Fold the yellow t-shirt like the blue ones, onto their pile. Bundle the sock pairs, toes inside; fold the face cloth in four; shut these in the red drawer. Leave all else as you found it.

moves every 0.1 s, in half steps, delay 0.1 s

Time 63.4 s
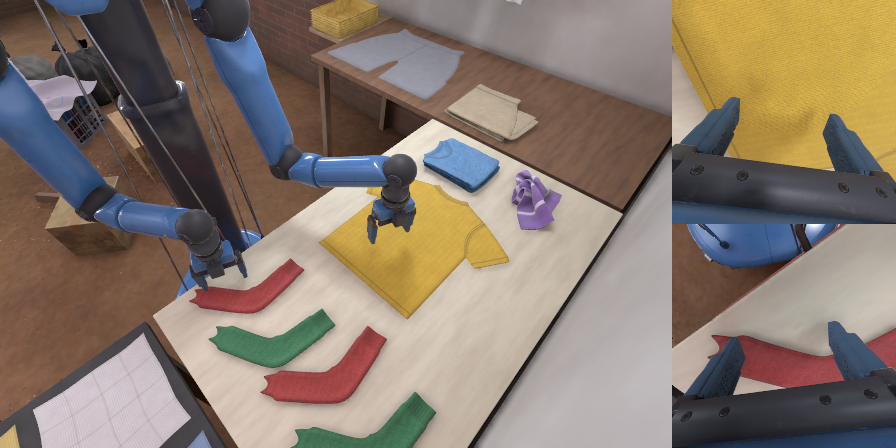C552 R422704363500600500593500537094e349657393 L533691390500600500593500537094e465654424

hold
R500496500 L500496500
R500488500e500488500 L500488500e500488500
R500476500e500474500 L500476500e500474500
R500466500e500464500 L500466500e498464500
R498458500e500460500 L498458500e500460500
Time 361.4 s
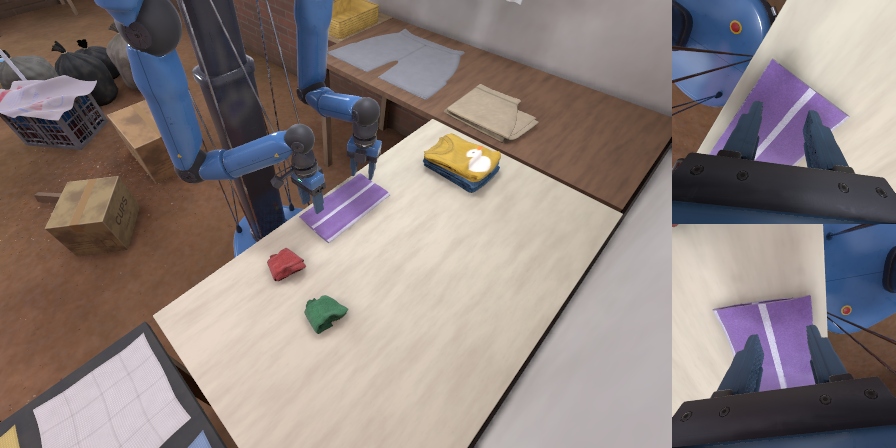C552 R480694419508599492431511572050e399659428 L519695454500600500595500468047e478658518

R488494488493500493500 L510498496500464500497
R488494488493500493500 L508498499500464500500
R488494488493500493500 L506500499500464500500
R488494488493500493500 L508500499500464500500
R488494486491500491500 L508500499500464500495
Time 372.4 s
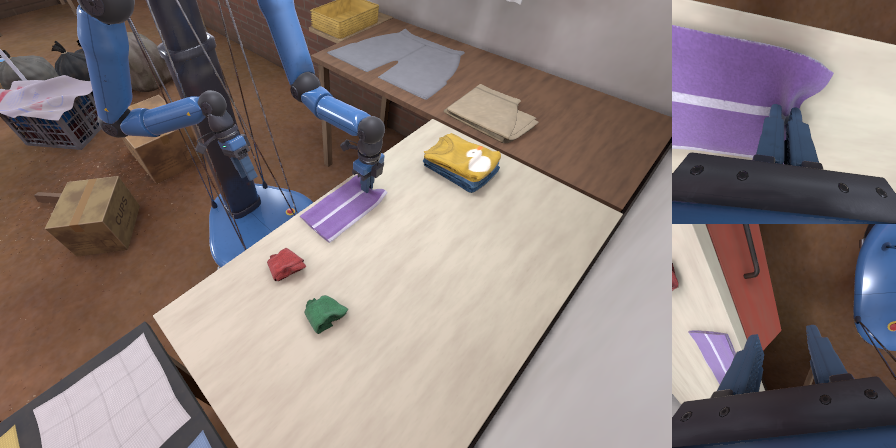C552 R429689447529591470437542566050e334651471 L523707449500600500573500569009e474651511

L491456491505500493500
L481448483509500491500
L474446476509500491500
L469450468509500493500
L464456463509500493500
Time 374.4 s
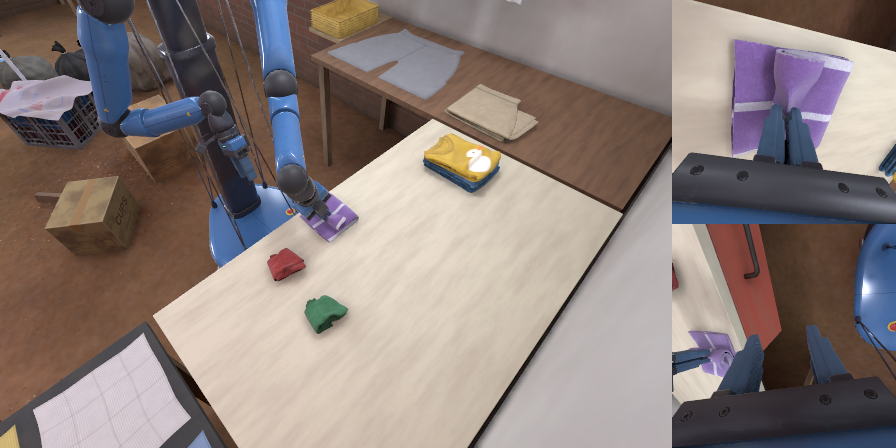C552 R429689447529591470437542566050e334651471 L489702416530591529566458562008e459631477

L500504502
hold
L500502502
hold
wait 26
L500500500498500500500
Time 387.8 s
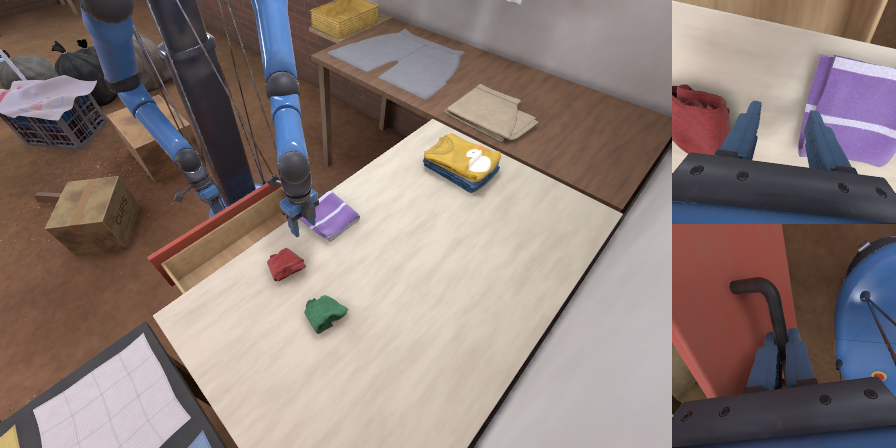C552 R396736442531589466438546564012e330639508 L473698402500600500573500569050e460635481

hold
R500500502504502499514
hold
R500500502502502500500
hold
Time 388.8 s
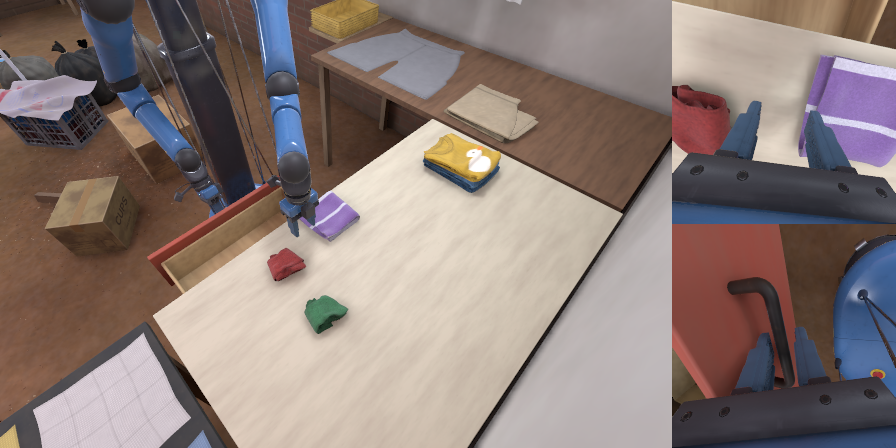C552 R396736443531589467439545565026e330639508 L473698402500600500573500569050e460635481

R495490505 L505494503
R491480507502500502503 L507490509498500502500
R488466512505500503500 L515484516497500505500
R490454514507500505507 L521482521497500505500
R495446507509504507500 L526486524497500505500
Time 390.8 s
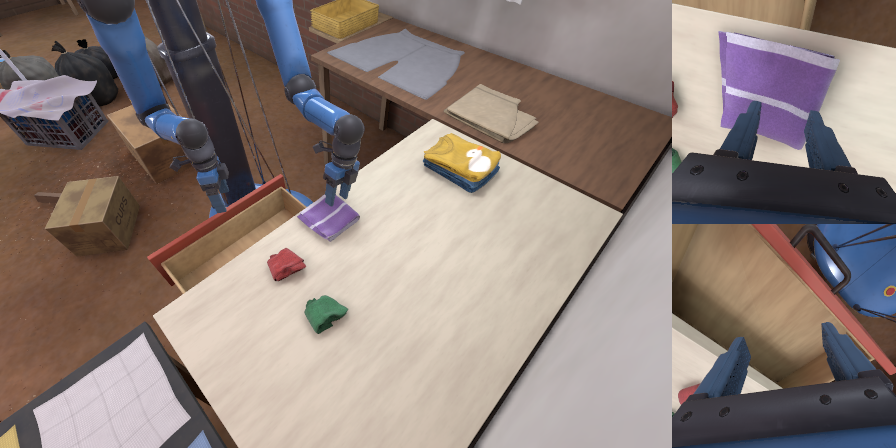C552 R413693423507599492493509599081e357657484 L499694426483597484571523567047e470649504

R539490462504528501500 L515506516496500503500
R530496469502522500500 L512504512
R519498479502514500500 L507502507498500502500
R511498490502508500500
L500500502
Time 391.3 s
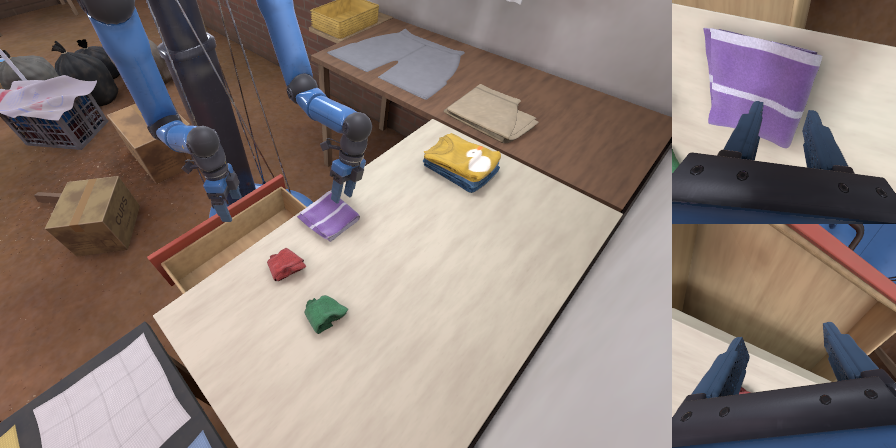C552 R421691415506600494512505599084e366659474 L501695428481597482570526566046e471649506

R500500500
hold
hold
R507498493500504500503
R518496483500510500505
R535496466502516500500
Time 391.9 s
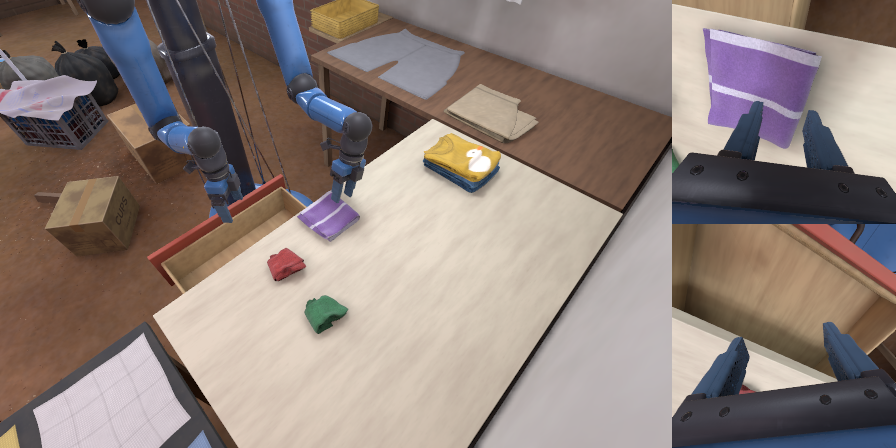C552 R422691414506600494514505599084e367660473 L501695429481597482570526566046e471649507

R551494452502524498507
R562494440502532498500
R569496433504536499500
R572496430504536499500
R572498432504536499500
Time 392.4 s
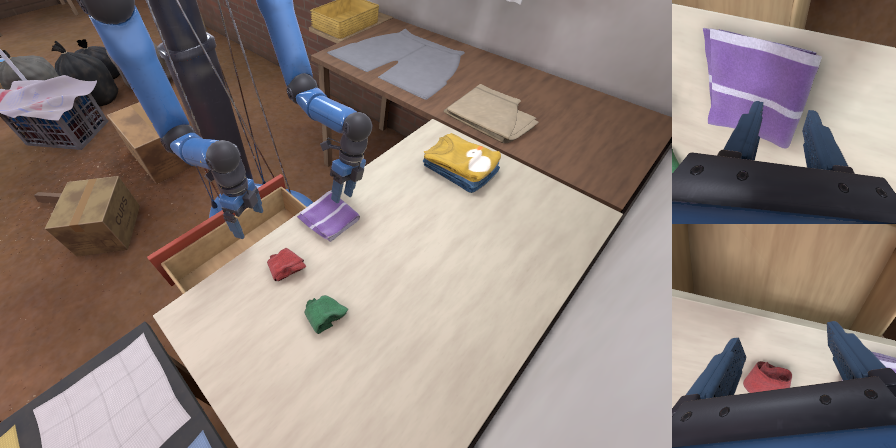C552 R438690399505600495541502591092e381659458 L501695428481597482570526566046e471649507

R572500432504534501500
R571502432505534503500
R564504440505530503500
R555506449503526504500
R539506464502518502500
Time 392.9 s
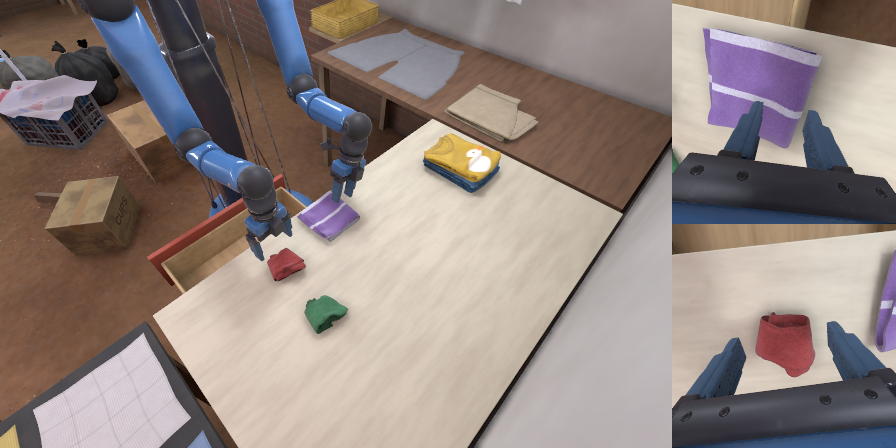C552 R457691380500600499567500574092e400650438 L501695428481597482570526566046e471649507

R521502479500510500500
R507500491
hold
hold
hold
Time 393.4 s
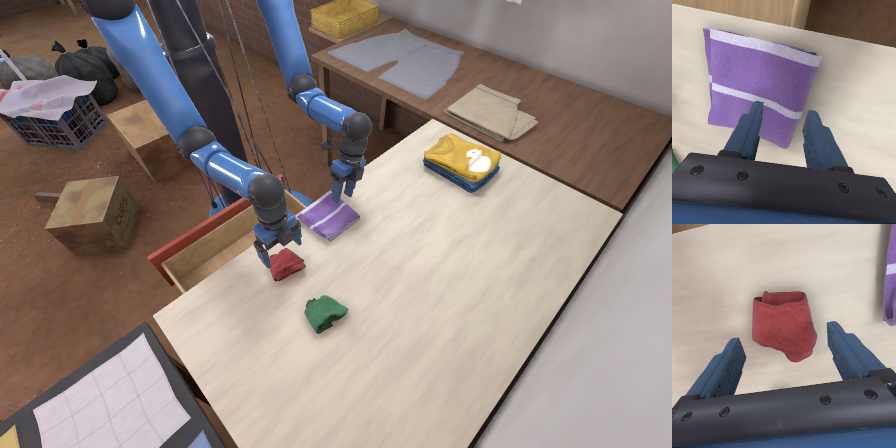C552 R461692376500600500572500569092e406645433 L501695429481597482570526566046e471649507

R500508500
R500518498
R497534496
R495546495
R497552496
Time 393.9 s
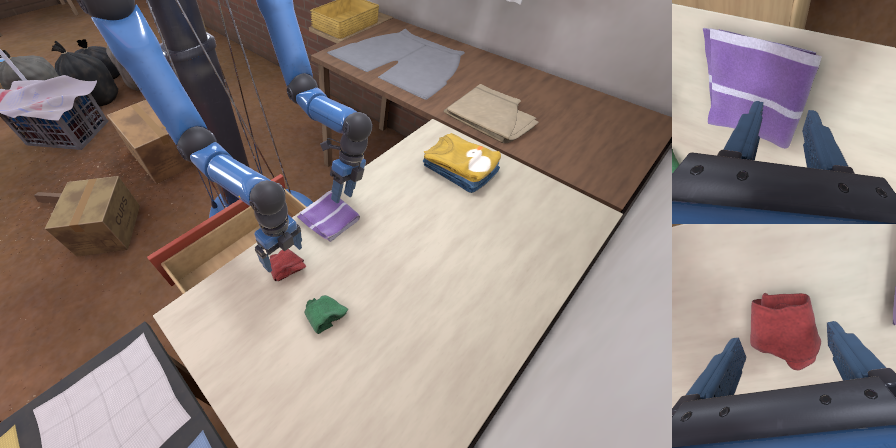C552 R461699376500600500572500569092e405646433 L501695428481597482570526566046e471649507

R500550498
R500536500
R500522502
hold
hold
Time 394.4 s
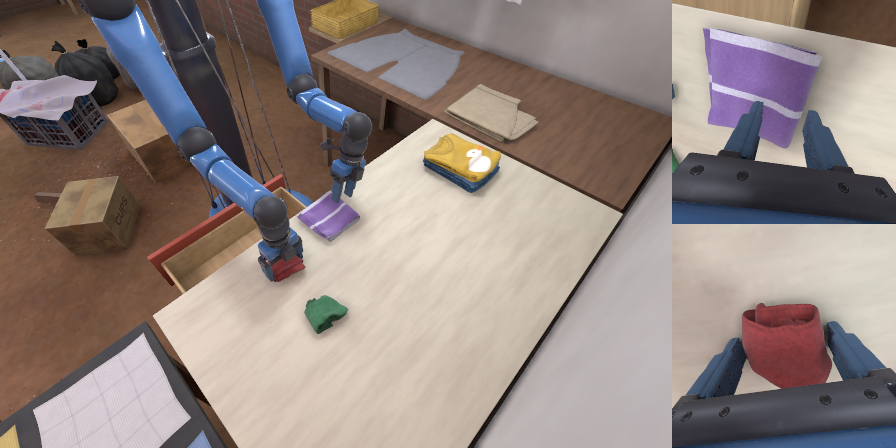C552 R461708375500600500572500569092e405646433 L501695428481597482570526566046e471649507

R500500500
hold
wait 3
R500500500502500500497
hold
hold
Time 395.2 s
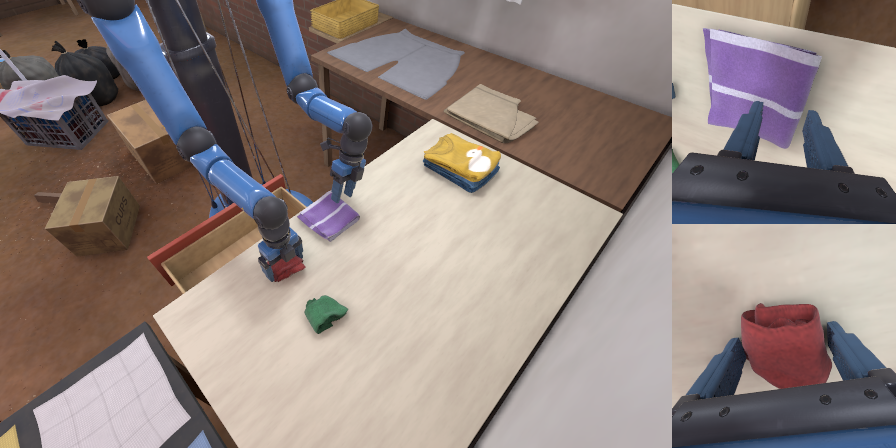C552 R461708375500600500572500569092e405646433 L501695429481597482570526566046e471649507

hold
hold
R498500500500500500497
hold
R500500502500500500497
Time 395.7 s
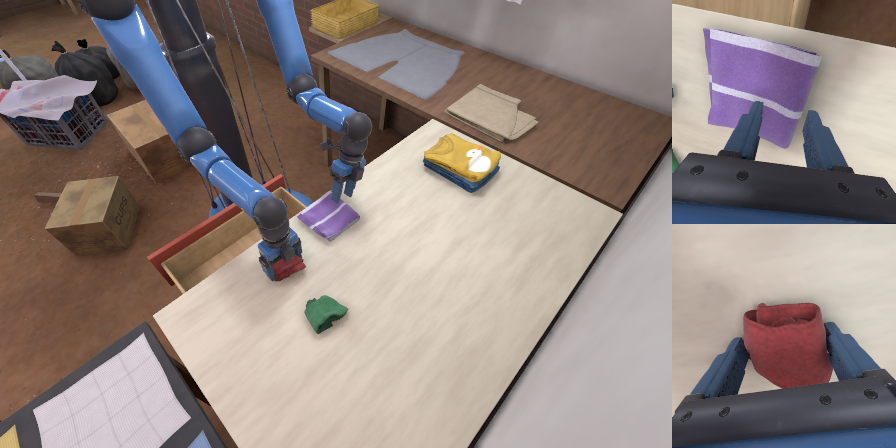C552 R460708375500600500572500569086e405646433 L501695428481597482570526566046e471649507

hold
R500500500500500500497
hold
R500500500500500500497
hold
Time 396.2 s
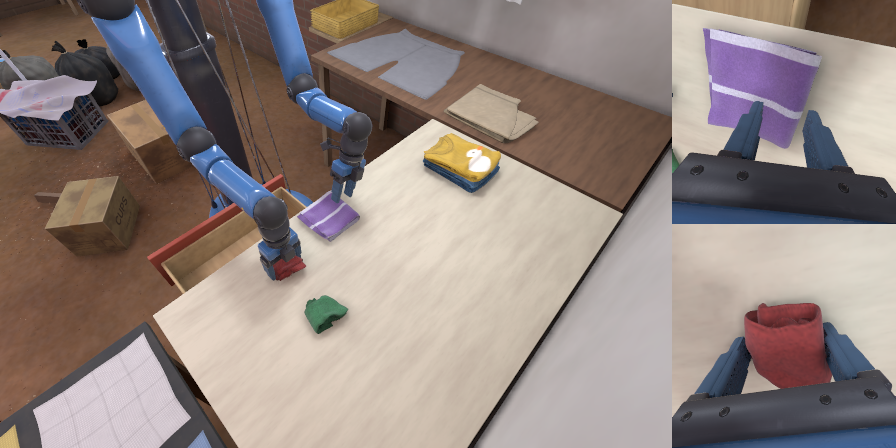C552 R461708375500600500572500569077e405646433 L501695428481597482570526566046e471649507

R500500500500500500497
hold
hold
R500498500500500498497
hold
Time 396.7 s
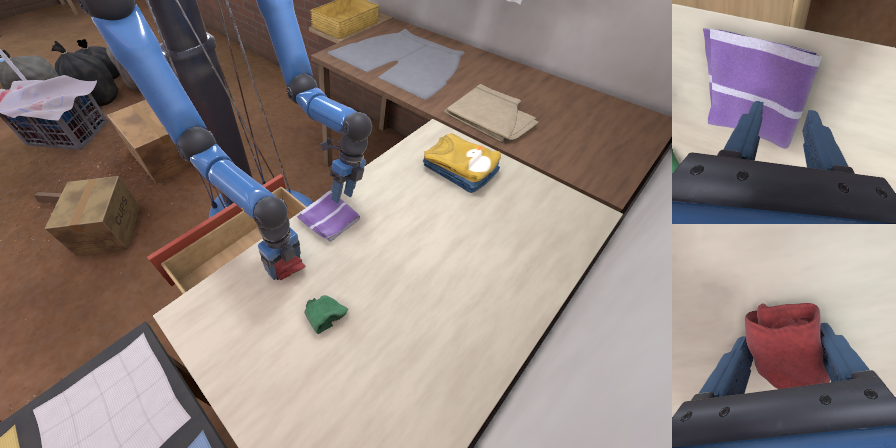C552 R461708375500600500572500569071e405646433 L501695428481597482570526566046e471649507

R500500500500500500497
hold
R500500502500500500497
hold
R500500500500500500497
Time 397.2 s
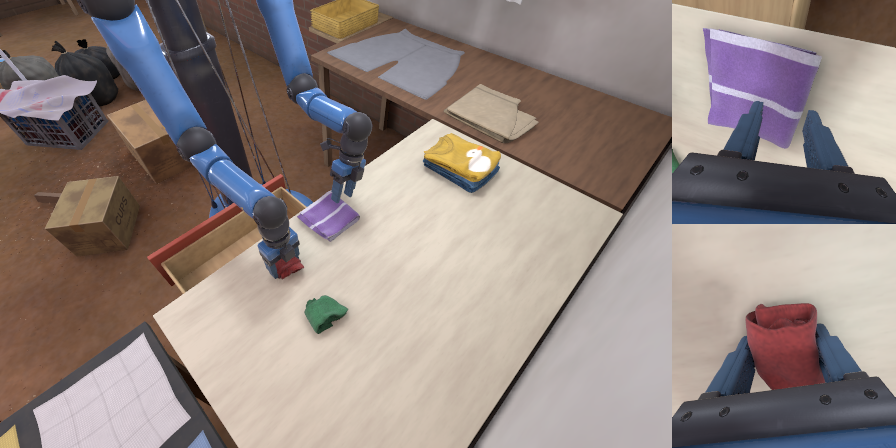C552 R461708375500600500572500569065e405646433 L501695428481597482570526566046e471649507

hold
R500500500500500500497
hold
R500500500500500500497
hold
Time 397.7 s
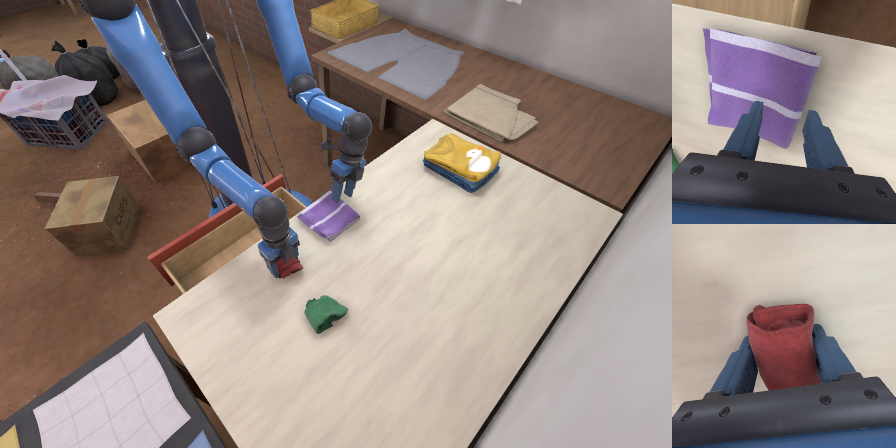C552 R461708375500600500572500569056e405646433 L501695428481597482570526566046e471649507

hold
hold
R500500500502500500497
hold
R500500500500500500497
hold
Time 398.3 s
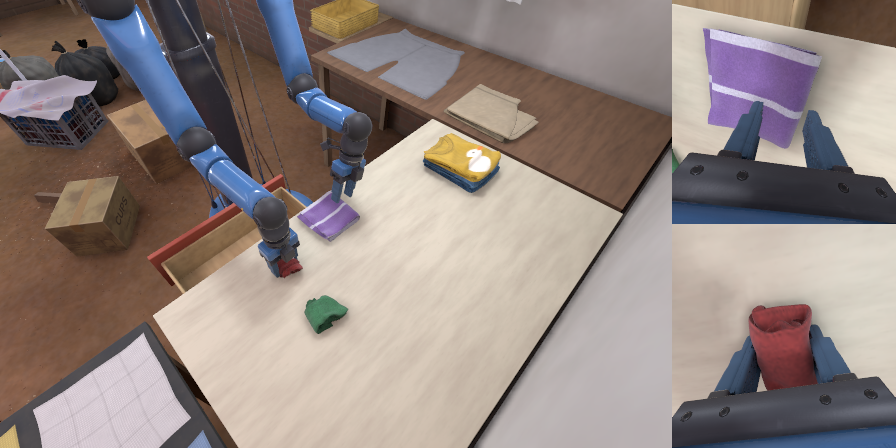C552 R461708375500600500572500569051e405646433 L501695428481597482570526566046e471649507

R498500502500500500497
hold
R500500500500500500497
hold
R500500500500500500497
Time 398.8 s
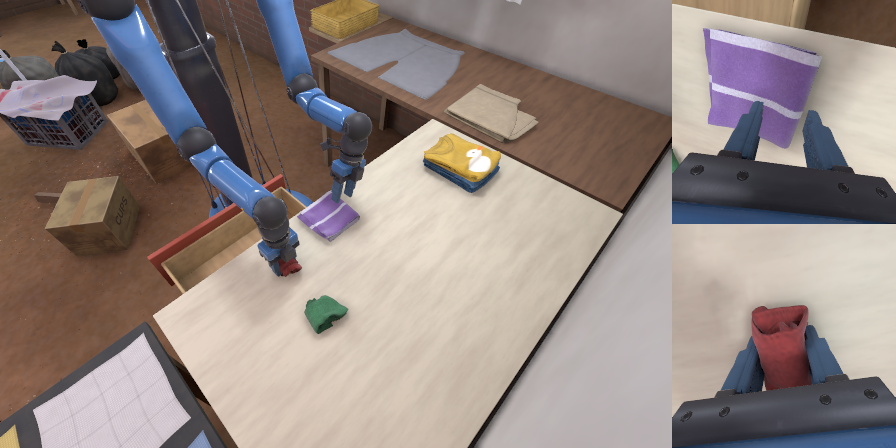C552 R461708375500600500572500569045e405646433 L501695428481597482570526566046e471649507

hold
R500500500500500500497
hold
R500500500500500500497
hold
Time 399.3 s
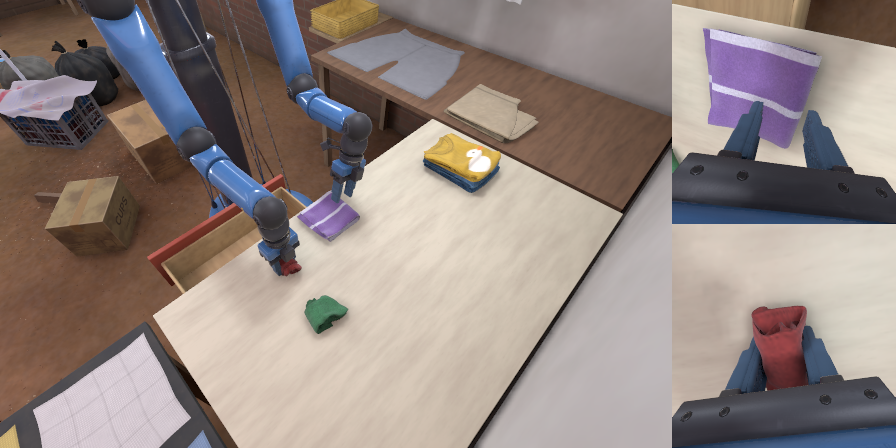C552 R461708375500600500572500569037e405646433 L501695428481597482570526566046e471649507

R500500500500500500497
hold
R500500500500500500497
hold
R500500502500500500497
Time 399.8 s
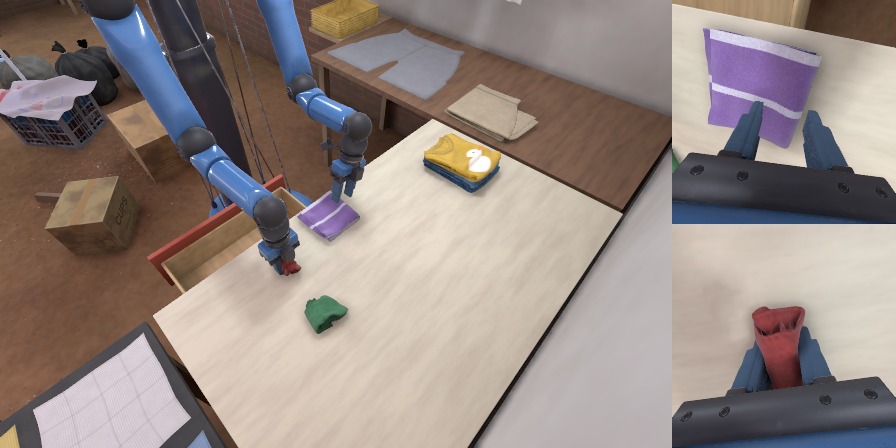C552 R461708375500600500573500569032e405646433 L501695429481597482570526566046e471649507

hold
R498500500500500500497
hold
R500500500500500500497
hold
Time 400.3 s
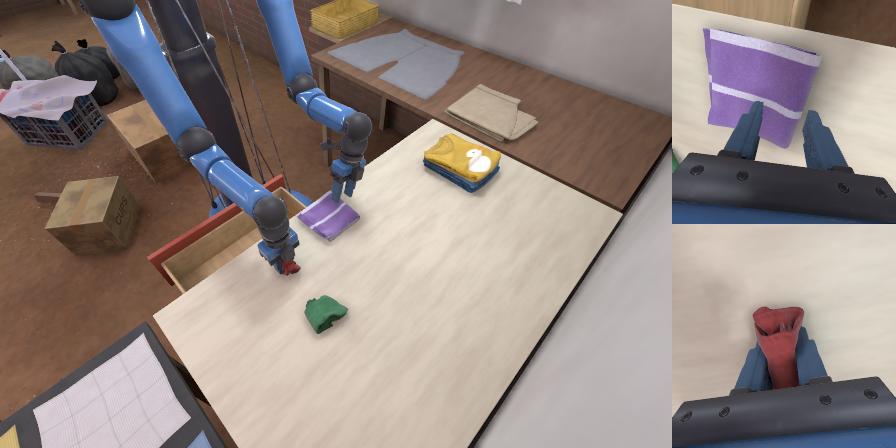C552 R460708375500600500573500569026e405646433 L501695429481597482570526566046e471649507

R500500500500500500497
hold
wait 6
R500490500
R498476502
R496460503
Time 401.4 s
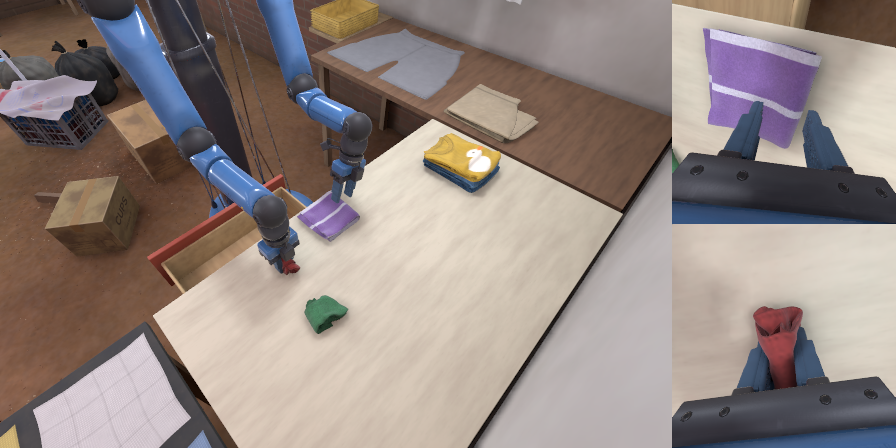C552 R460706375500600500573500569024e405646433 L501695428481597482570526566046e471649507

R493452505
R476458518500500498500
R456470531498500498500
R438482544498500498500
R427490550497500496500
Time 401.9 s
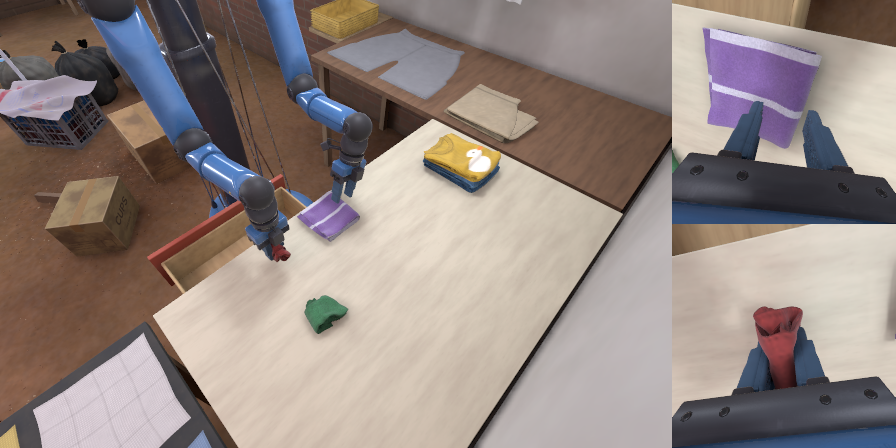C552 R454696380501600498572500569024e400650437 L501695428481597482570526566046e471649507

R425496550497500496500
R426500548498500498497
R428502547498500498500
R430502545498500498500
R434502543497500496500
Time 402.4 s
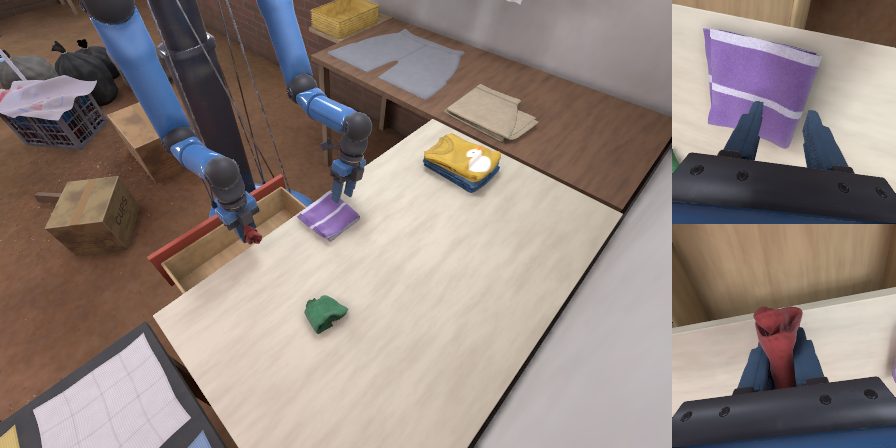C552 R431695395505600495572500569023e380659458 L501695428481597482570526566046e471649507

R435506538
R436522534502500502500
R440542532505500507500
R455558521505500507500
R469568511505500507500
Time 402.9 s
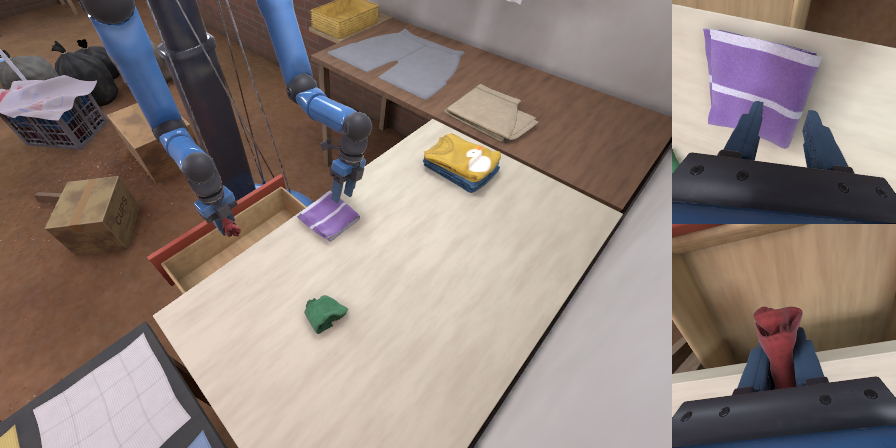C552 R416702404503600497572500569023e371660469 L501695429481597482570526566046e471649507

R482574503505500505500
R493574497
R499570496
R499562496500500500500
R502544498
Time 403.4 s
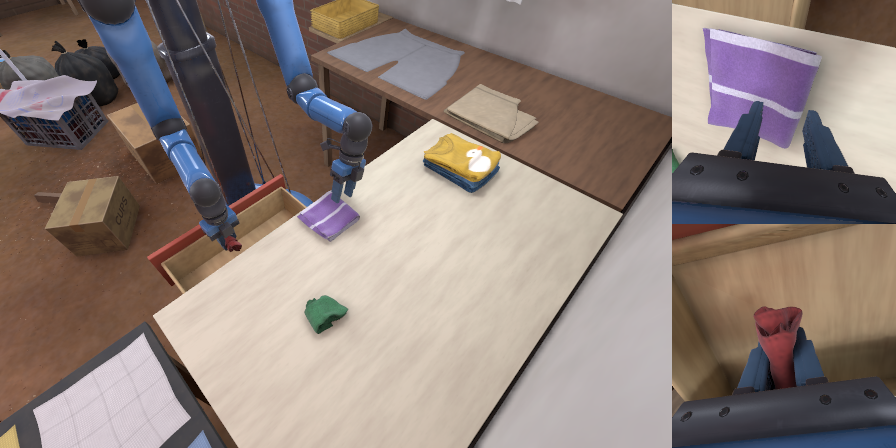C552 R413722404500600500572500569023e369660472 L501695428481597482570526566046e471649507

R502526498
R502512500500500500500
R500502500
hold
hold
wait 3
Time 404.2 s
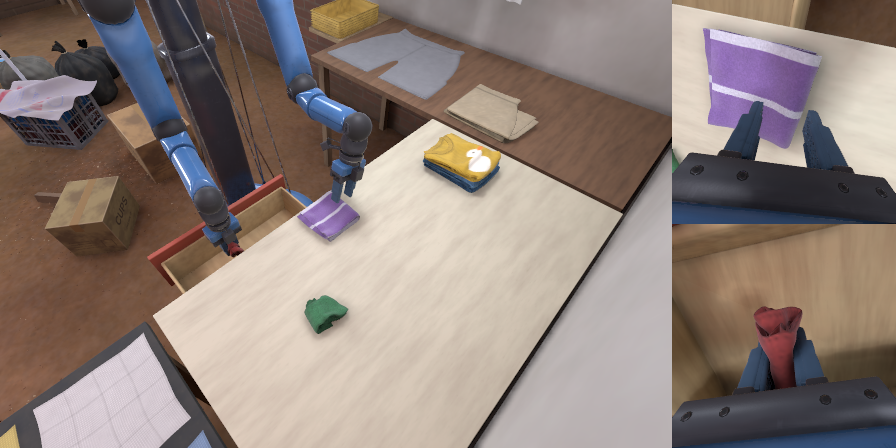C552 R413727404500600500572500569023e370660471 L501695428481597482570526566046e471649507

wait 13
R500508498
R499516496
R499530496
R499546494
R499556494
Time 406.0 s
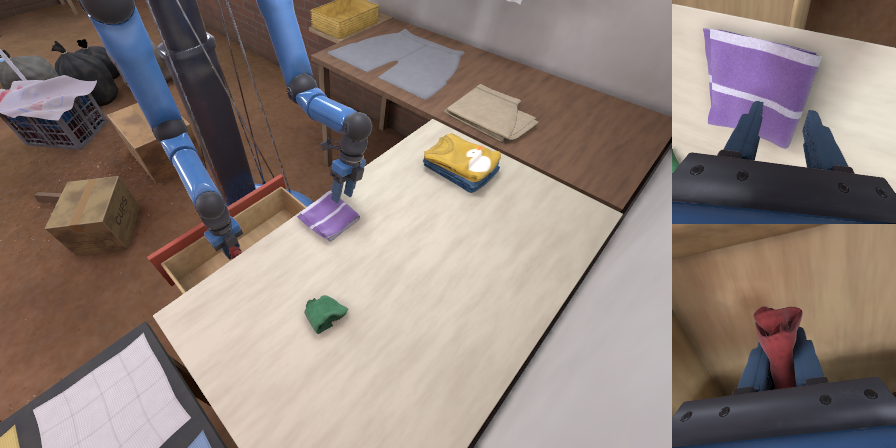C552 R413733403500600500572500569023e370660470 L501695429481597482570526566046e471649507

R499560496
R502558498
R502550500
R504534499
R502520502
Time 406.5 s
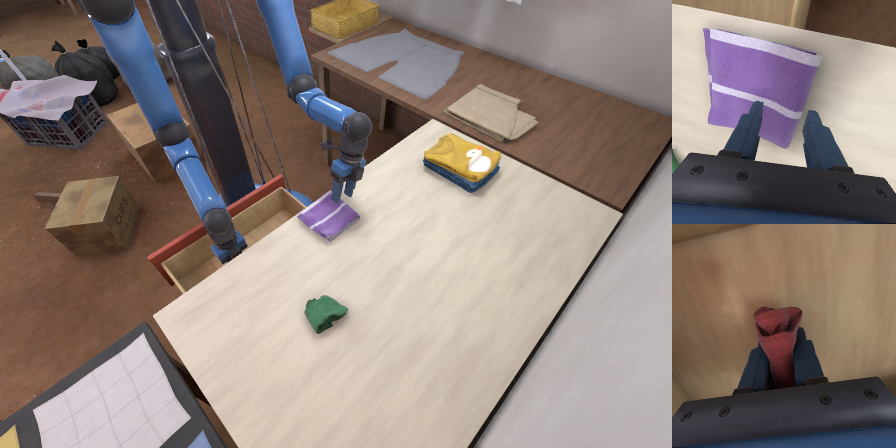C552 R413748402500600500572500569023e373660465 L501695428481597482570526566046e471649507

R500508502
hold
hold
R502508502
R503516504
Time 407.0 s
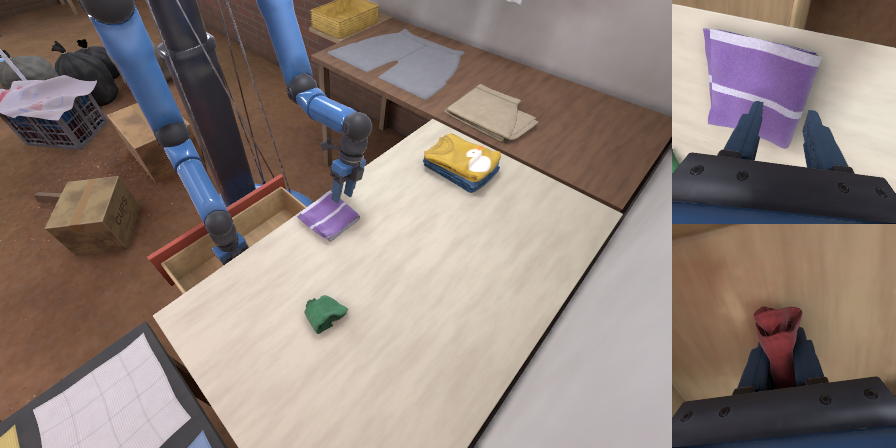C552 R413751402500600500572500569023e374660464 L501695429481597482570526566046e471649507

R504516501
R504516501500500500512
R502510502
hold
hold
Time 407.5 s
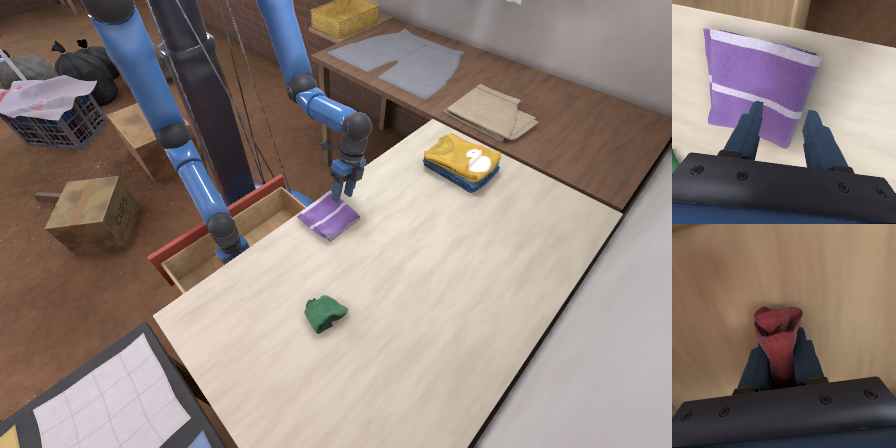C552 R414754402500600499572500569023e375660463 L501695429481597482570526566046e471649507

hold
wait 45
R498504502500500502515
hold
hold
hold
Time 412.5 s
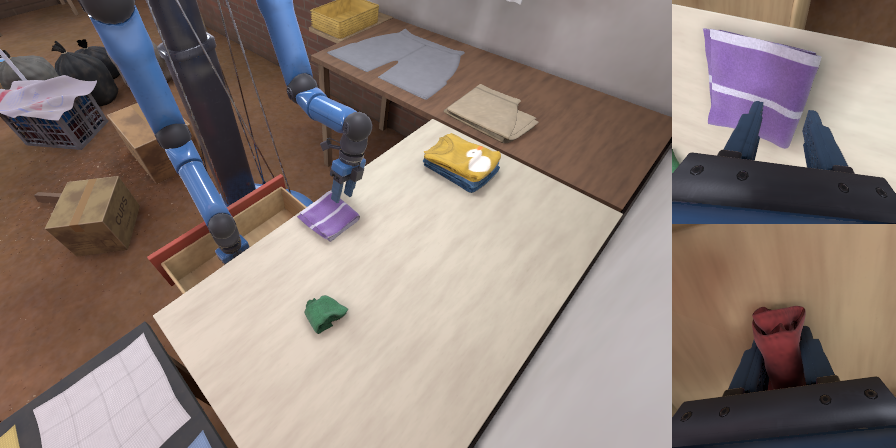C552 R414754402500600499572500569036e375660463 L501695429481597482570526566046e471649507

hold
hold
R498504502502500500520
hold
hold
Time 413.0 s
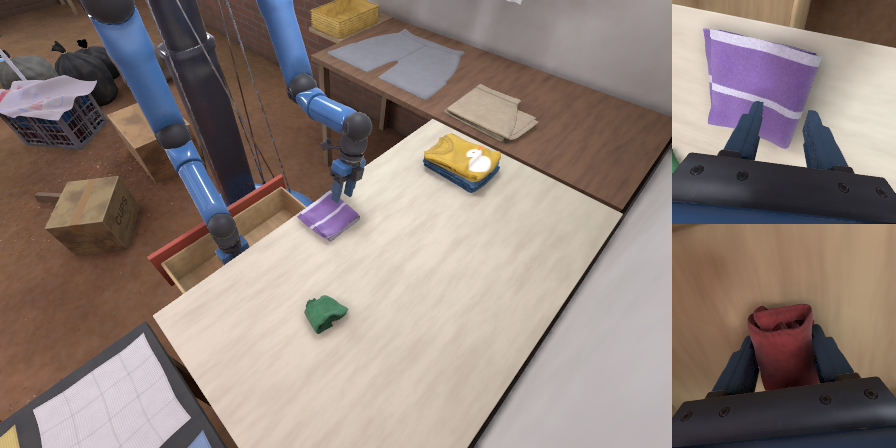C552 R414754402500600500573500569064e375660462 L501695429481597482570526566046e471649507

hold
R498502502500500502518
hold
hold
hold
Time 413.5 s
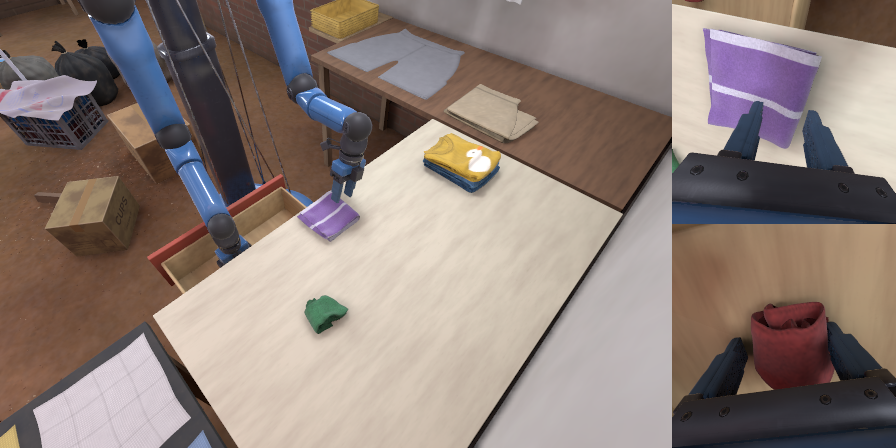C552 R414754402500600500573499569088e375660462 L501695429481597482570526566046e471649507

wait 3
R500492502498500500503
R503480504498500500506
R503458504
R501438504
R499422504
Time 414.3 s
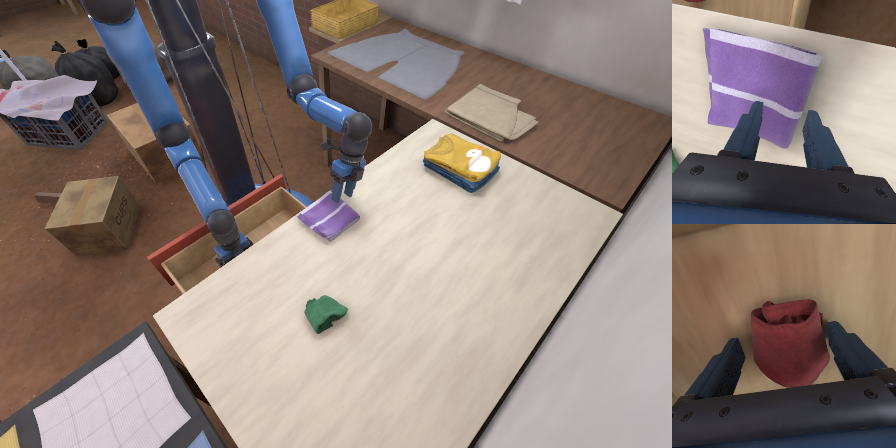C552 R415747403500600499573500569094e373660466 L501695428481597482570526566046e471649507

R498412502
R500408502
R502406500
R504404499500500498500
R508400497497500496500
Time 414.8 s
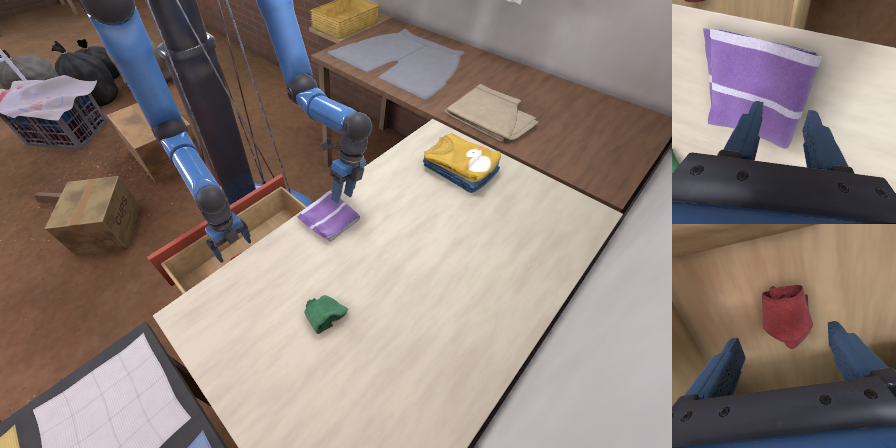C552 R415725404500600499573500569094e370660470 L501695428481597482570526566046e471649507

R511402492495500495500
R517408489495500495500
R524426484495500495500
R533442477493500493500
R550454460491500491500
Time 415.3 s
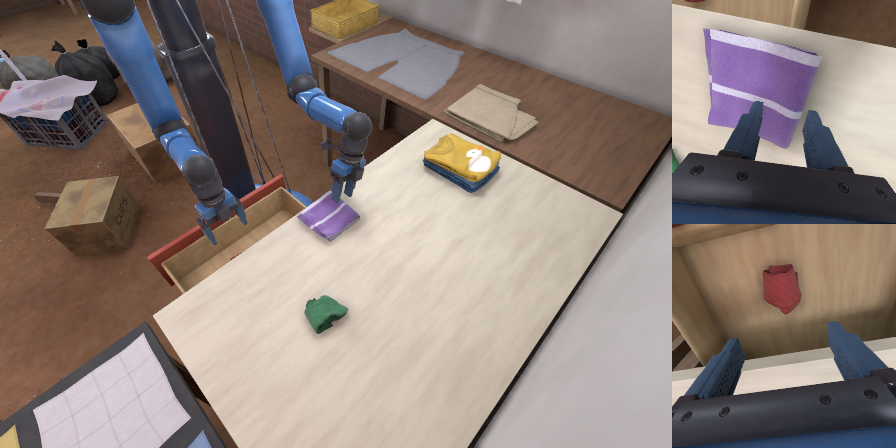C552 R419699401505600494573500569094e371660468 L501695429481597482570526566046e471649507

R566460445490500489500
R577468437488500490500
R581476433488500490500
R577486435490500489500
R574494440490500489500
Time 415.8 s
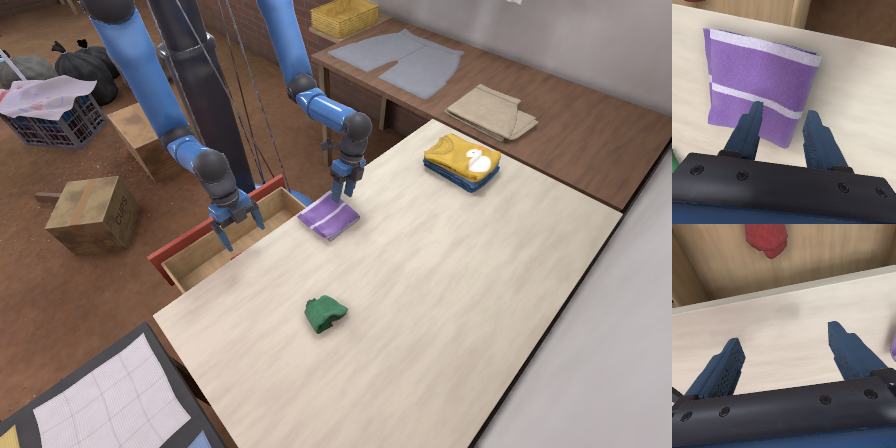C552 R437689386514598484573500569094e382658454 L501695428481597482570526566046e471649507

R572498440491500491500
R570498441491500491500
R572500440491500491500
R571502438491500491500
R571502438491500491500
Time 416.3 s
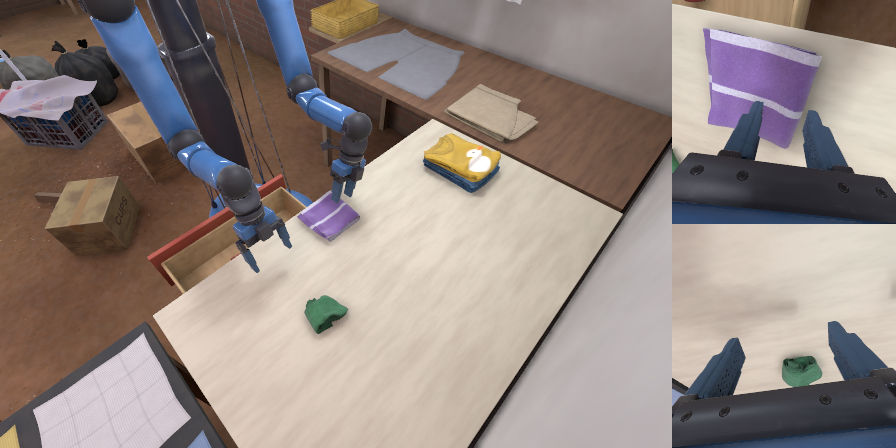C552 R458689369522595476573500569094e394653442 L501695428481597482570526566046e471649507

R569502439491500491500
R562502444493500491500
R553504451493500493500
R537504466493500495500
R521502481
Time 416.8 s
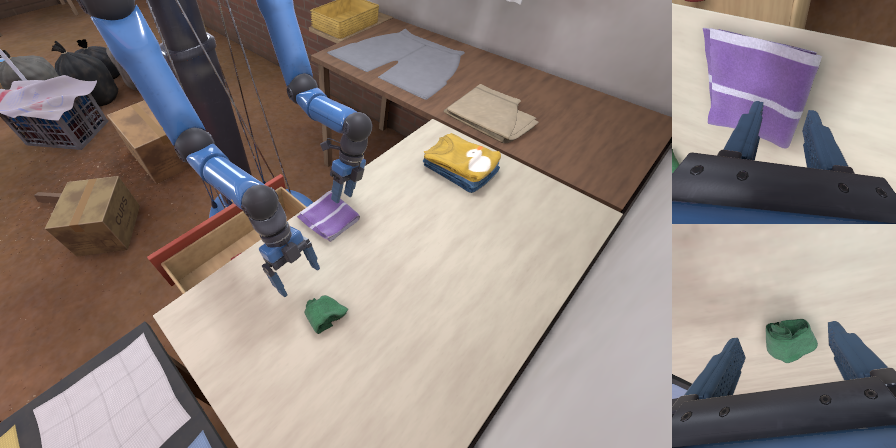C552 R476690353529591470573500569094e406644430 L501695428481597482570526566046e471649507

R509500493
hold
hold
R500502500
hold
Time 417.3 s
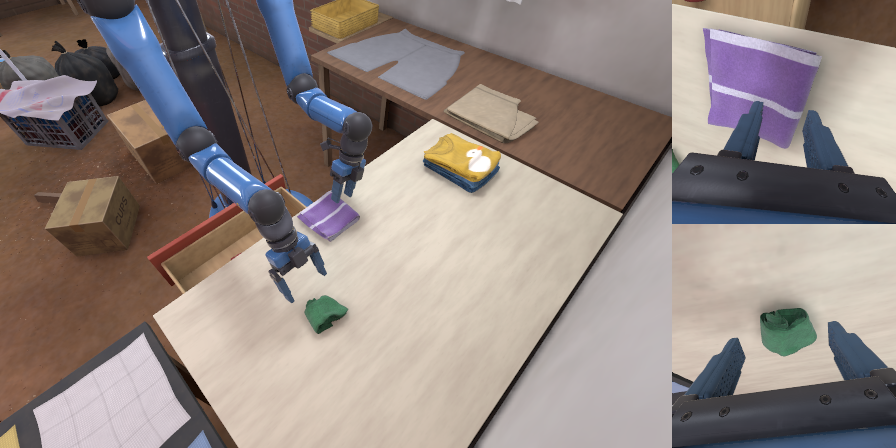C552 R479690350530590468573500569094e408642428 L501695429481597482570526566046e471649507

hold
L500506500502500498500
L500512500
L500524498505500495500
L500536500507500493500
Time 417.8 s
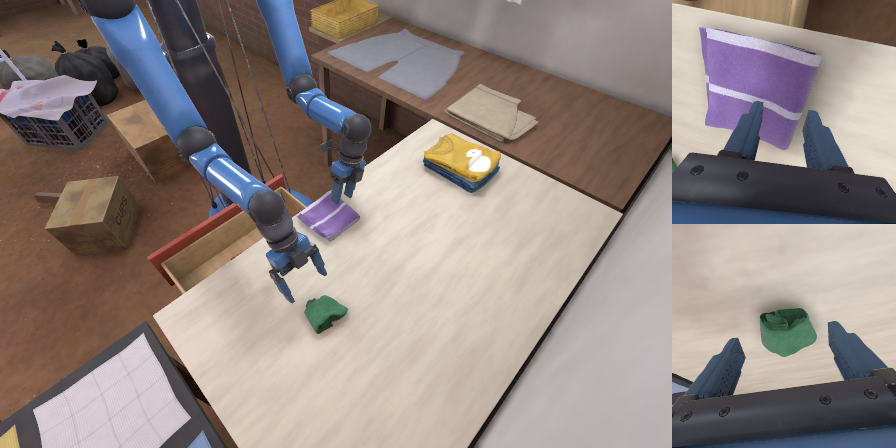C552 R479690350530590468573500569094e408642428 L501696428482597483570525567046e471649506

L500538500505500493500
L500536500
L500526500
L500516500
L498508500
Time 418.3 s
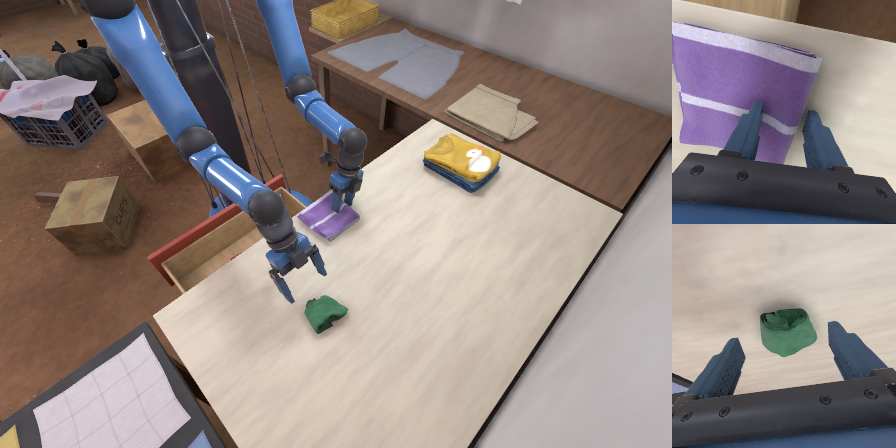C552 R479690350530590468573500569094e408642428 L502706428486598487571519567046e470649506

hold
hold
L498502498502500500493
L495500497502500500485
L493500495500500500500
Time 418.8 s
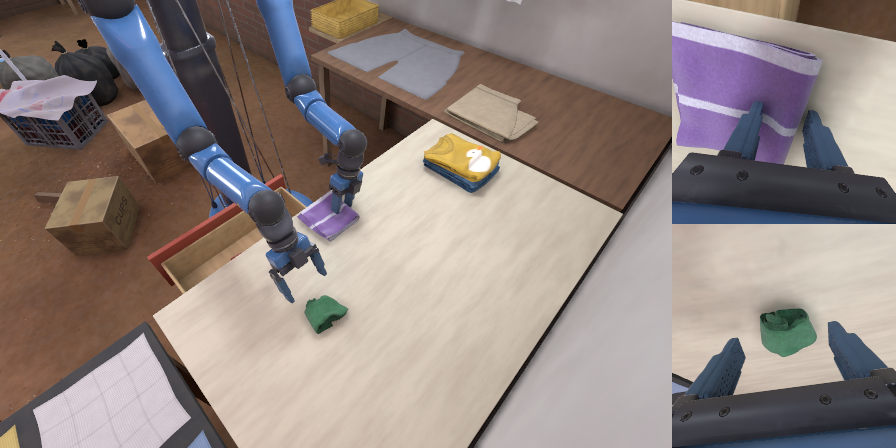C552 R479690350530590468573500569094e408642428 L501707428486598487571519568046e470649505

L493500493500500500477
L493500493
L493500495500500500490
L493500495500500500490
L493500495500500500490
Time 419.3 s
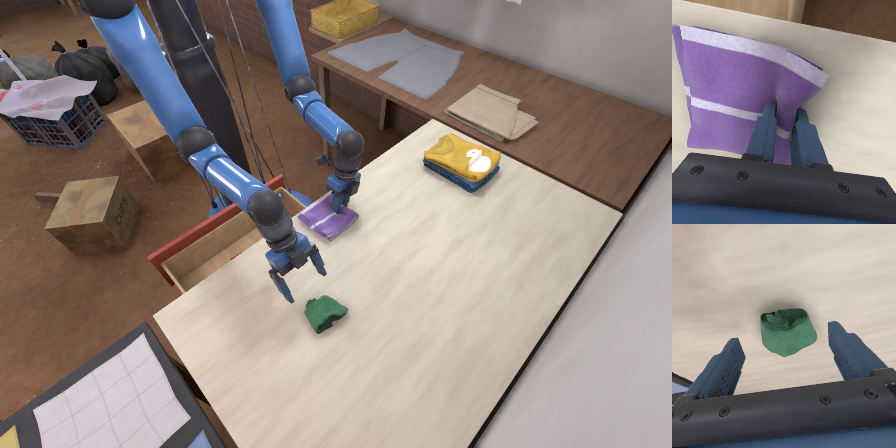C552 R479690350530590468573500569094e408642428 L499706426486598487571519567017e470649504

L495500495500500500492
L495500497500500500493
L496502499500500500494
L498502498500500500494
L500502500500500500494
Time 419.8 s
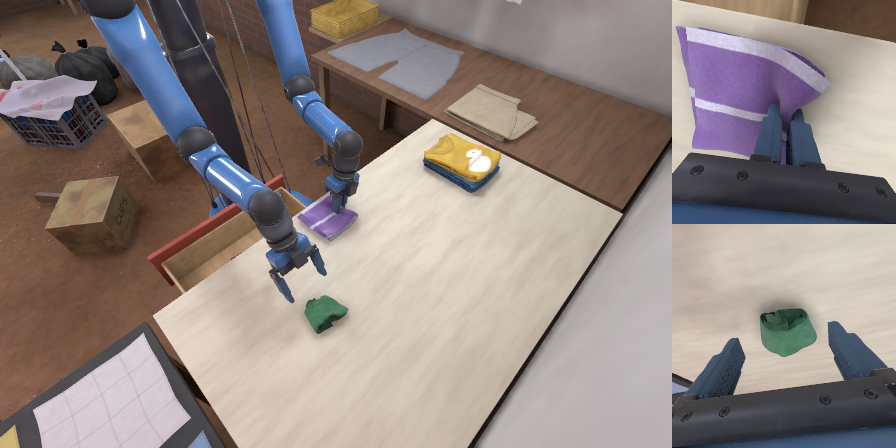C552 R479690350530590468573500569094e408642428 L498706425486598486572519567011e470649504

hold
hold
L498494498
L498484498498498502500
L495468495497498505500
L491454493495500507500
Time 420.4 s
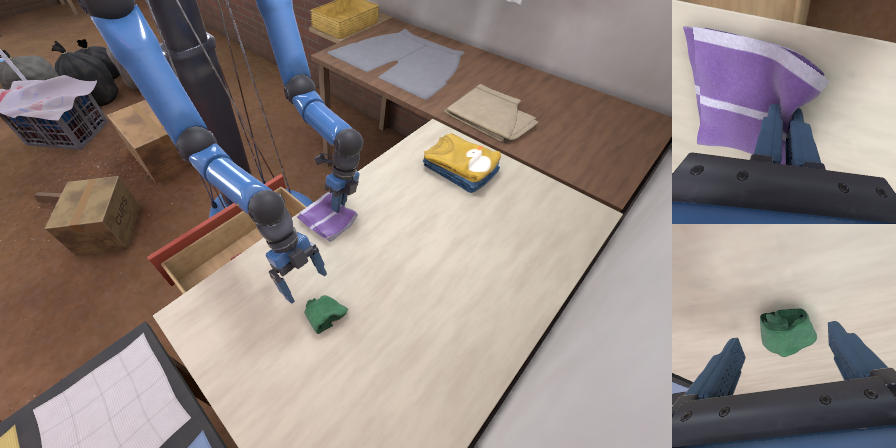C552 R479690350530590468573500569094e408642428 L498703425485598486571521567011e469649504

L486442486491500507500
L479436481487500508500
L472438478487500508500
L466442477487500508500
L456448478485500508500
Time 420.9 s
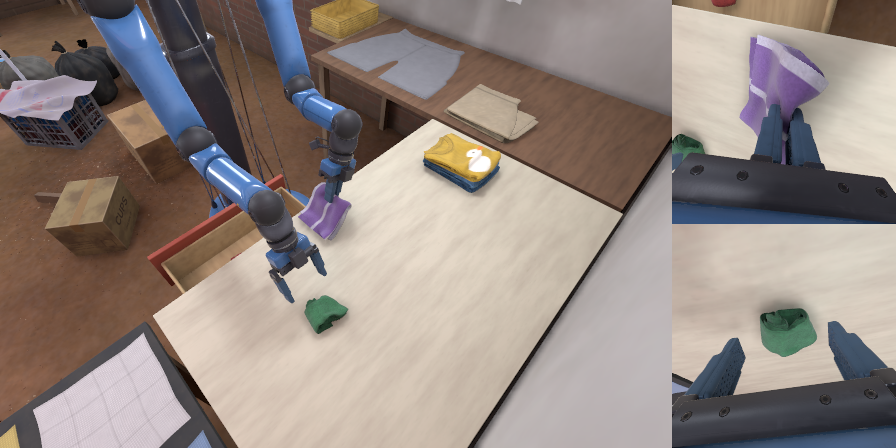C552 R479690350530590468573500569094e408642428 L492687420479595476570531564011e469649504

L447456484485500506500
L443472495488500504500
L440488507492500503500
L436496518494500503500
L435500524496500503500
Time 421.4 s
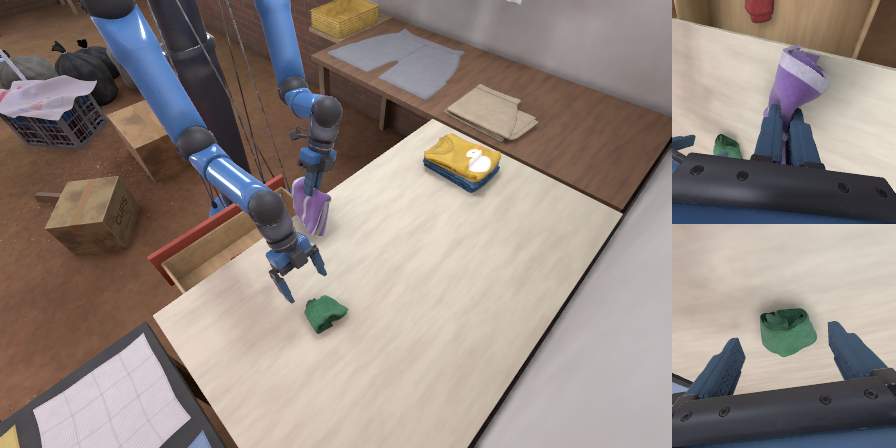C552 R479690350530590468573500569094e408642428 L477679419476591467568540561011e464651507

L436500528496502503500
L436500528496502503500
L433504526
L431510527501500504500
L431518525
